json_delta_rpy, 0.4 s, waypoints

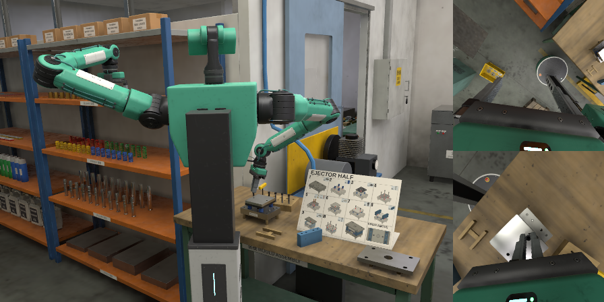R 471 -123 148, -10 24 -97, 93 38 0, 11. L 301 504 642, 0 0 -100, 0 -100 0, 110. Base. Camera -1424 -196 773, 97 11 -22, 10 -99 -4

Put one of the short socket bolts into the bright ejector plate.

{"right": {"position": {"x": 1.1, "y": 0.2, "z": -8.9}, "rotation": {"roll": -3.0, "pitch": 0.9, "yaw": 0.0}, "grip": 0.00}, "left": {"position": {"x": 0.1, "y": 0.3, "z": -0.2}, "rotation": {"roll": 0.0, "pitch": -0.1, "yaw": 0.0}}, "base": {"forward": 0.2, "left": 0.4, "turn_left": 0.0}}
